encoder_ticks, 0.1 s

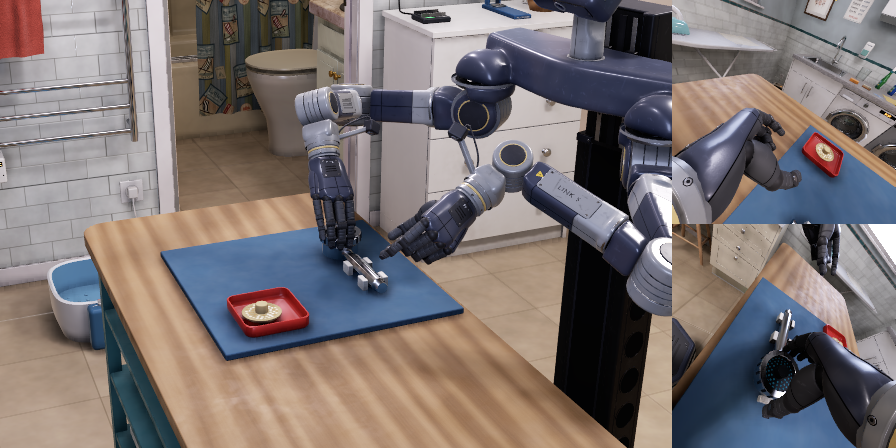R joints 62 84 -76 99 106 -73 -32, 459 -191 58, 0 -1 -100, 39 92 -1, 89, tips 15 -5 124, 21 99 125, 4 99 126, -13 99 122, -28 98 106. L joints 38 76 -74 117 27 -82 129, 551 67 148, 54 -62 -57, -76 -65 -1, 41, tips 15 -8 124, 16 -86 125, 7 -44 74, -10 -40 66, -21 -39 60. Torso joints 464. Base. Camera 1536 1210 817, -56 -73 -39, -80 61 1
2758,3007,1184,3171,3249,1213,1680,89,15,-5,124,21,99,125,4,99,126,-13,99,122,-28,98,106,2481,2917,1208,3378,2354,1112,3520,41,15,-8,124,16,-86,125,7,-44,74,-10,-40,66,-21,-39,60,464,0,0,2048

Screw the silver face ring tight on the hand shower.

2666,3000,1203,3028,3351,1056,1370,89,16,-5,125,21,98,125,4,99,126,-13,99,122,-27,99,106,2481,2917,1209,3378,2355,1112,3519,41,15,-9,124,16,-86,125,7,-44,74,-10,-40,66,-22,-39,60,464,0,0,2048
